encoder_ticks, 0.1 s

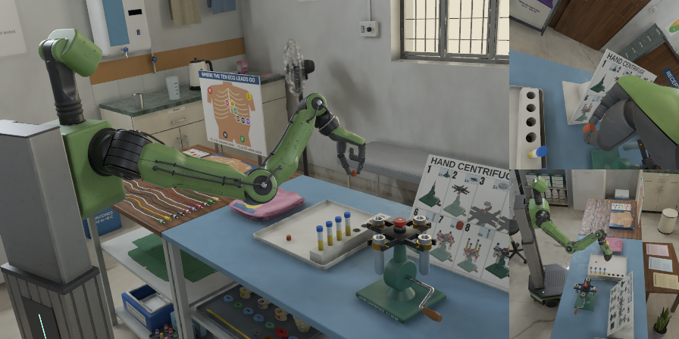R joints 51 41 78 -105 26, 555 -550 254, -14 -10 -99, 56 -83 1, 3, tips 15 34 124, 16 60 126, 6 45 63, -10 43 56. Torso joints 679. Base. Camera -766 -1141 791, 77 55 -33, 55 -83 -10
2624,2514,2930,853,2341,3,15,34,124,16,60,126,6,45,63,-10,43,56,679,0,0,2048

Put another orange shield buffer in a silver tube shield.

2623,2514,2931,853,2341,0,16,45,121,17,50,122,6,45,63,-10,43,56,679,0,0,2047
